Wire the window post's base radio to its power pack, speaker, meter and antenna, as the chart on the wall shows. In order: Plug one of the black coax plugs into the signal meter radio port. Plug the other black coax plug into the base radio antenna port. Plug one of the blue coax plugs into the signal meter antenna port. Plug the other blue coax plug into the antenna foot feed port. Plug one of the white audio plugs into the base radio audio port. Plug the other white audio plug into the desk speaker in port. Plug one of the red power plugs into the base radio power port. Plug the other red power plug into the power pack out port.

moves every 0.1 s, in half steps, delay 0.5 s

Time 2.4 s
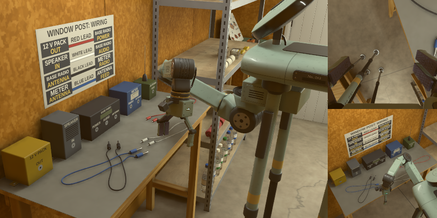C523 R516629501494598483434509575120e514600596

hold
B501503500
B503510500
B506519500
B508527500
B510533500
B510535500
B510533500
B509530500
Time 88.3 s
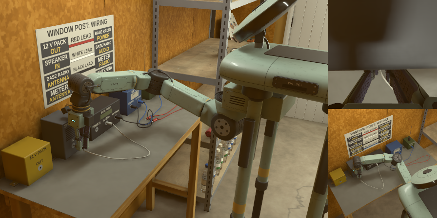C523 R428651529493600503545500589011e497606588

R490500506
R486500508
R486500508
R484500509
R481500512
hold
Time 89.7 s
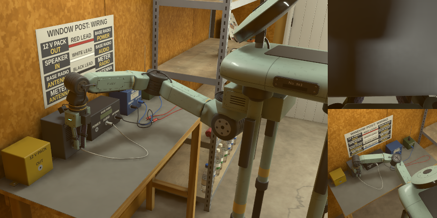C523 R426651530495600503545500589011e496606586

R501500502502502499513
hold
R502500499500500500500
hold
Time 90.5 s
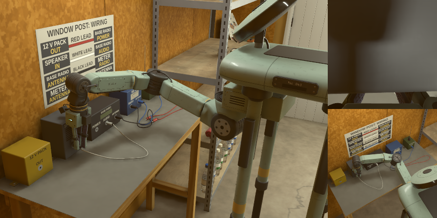C523 R426651530493600504545500589021e497606587

R517456500499498503500
R533436506501492508500
R546434525502486521500e553474552
R553450548503480535500e583490585
R553472563505478545500e605506600
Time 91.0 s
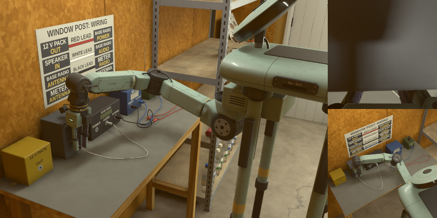C523 R426650530493600503545500589024e497605587

R552484565510478552500e614516597
R550488562514480552500e615524583
R549492562520482550500
R553494569527482545500
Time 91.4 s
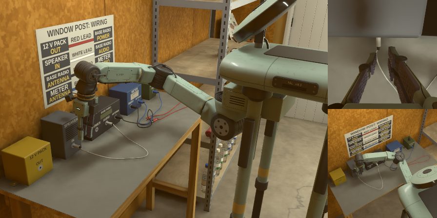C523 R434638533481598503538504592024e508600598

R557496572534484538500
R559498578540486525500
R564500584543488511500
R568500589543490496500
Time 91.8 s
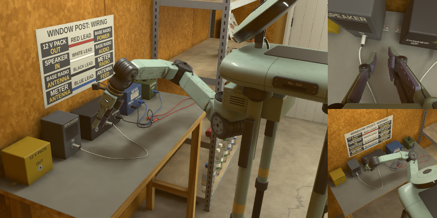C523 R445634547445583506521507598024e533604617

R570502589544490487500
R570504589543490479500
R568506589539492474500
R567506587532490466500
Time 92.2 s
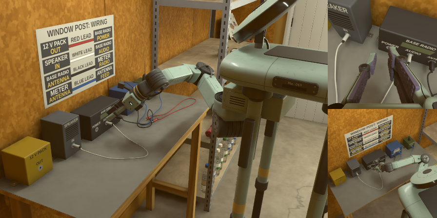C523 R457633563425564517509485598024e560608625

R566508584521484460500
R563508578506478455500
R559508573492474454500
R558510570480470456500e535532495
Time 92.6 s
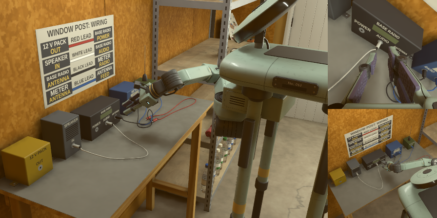C523 R472633582430564532498454589024e583607624

R556512564472466462500
R553514563466464468500
R552514561463464472500
R548526556463466476500
